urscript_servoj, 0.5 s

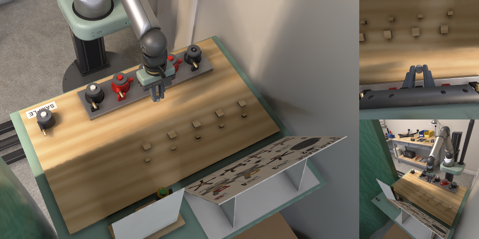R joints 9 26 12 99 -8 46 6, 596 -1 908, 17 -1 -98, -1 -100 0, 17. Torso joints 422. Camera 1214 -358 1988, -41 30 -86, 49 87 7
servoj([0.1582, 0.4542, 0.2052, 1.7213, -0.1368, 0.8036, 0.1101])
rq_move(216)
set_torso([0.422])

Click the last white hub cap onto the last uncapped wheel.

servoj([-0.0429, 0.3344, 0.2194, 1.9084, -0.1718, 0.7476, 0.3648])
rq_move(237)
